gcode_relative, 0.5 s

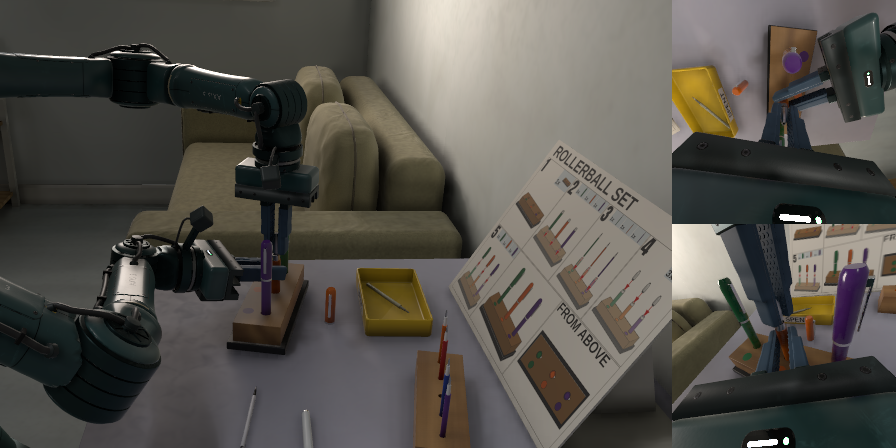R 526 98 81, 96 18 -19, 19 -98 2, 13. L 527 97 124, 0 0 -100, -87 50 1, 11. Base. Camera 353 -808 548, 26 88 -39, 96 -26 5

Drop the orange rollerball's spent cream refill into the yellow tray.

T1 G91 G1 X0.0 Y0.0 Z0.0 A0.0 B0.0 C0.0 S0.0
T2 G91 G1 X-0.2 Y-0.4 Z2.7 A0.3 B-0.4 C41.3 S0.0
